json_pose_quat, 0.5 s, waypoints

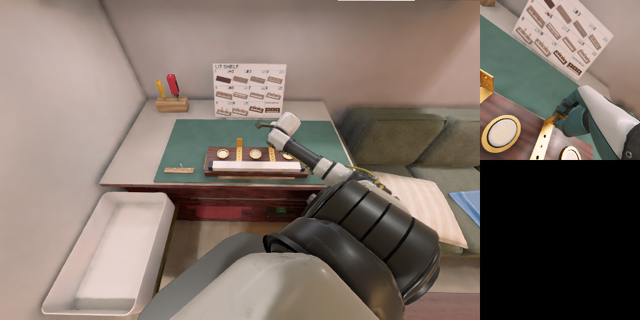R 423 -541 101, 4 2 -100, 75 -66 2, 0, tips 13 39 124, 22 51 126, 5 52 125, -10 43 56, -22 41 51. Base. Head -38 52. Camera 52 -52 711, 48 -38 -79, -61 -79 0
{"arm": {"position": [0.423, -0.541, 0.101], "rotation": [0.000, 0.910, 0.414, 0.019], "gripper": 0.000, "thumb": [0.013, 0.039, 0.124], "index": [0.022, 0.051, 0.126], "middle": [0.005, 0.052, 0.125], "ring": [-0.010, 0.043, 0.056], "little": [-0.022, 0.041, 0.051]}, "base": [0.000, 0.000, 0.000], "head": [-0.662, 0.907]}

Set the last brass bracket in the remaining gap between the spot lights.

{"arm": {"position": [0.424, -0.540, 0.097], "rotation": [0.002, 0.910, 0.414, 0.019], "thumb": [0.014, 0.047, 0.121], "index": [0.023, 0.047, 0.124], "middle": [0.007, 0.049, 0.123], "ring": [-0.010, 0.042, 0.056], "little": [-0.021, 0.041, 0.052]}, "head": [-0.660, 0.907]}
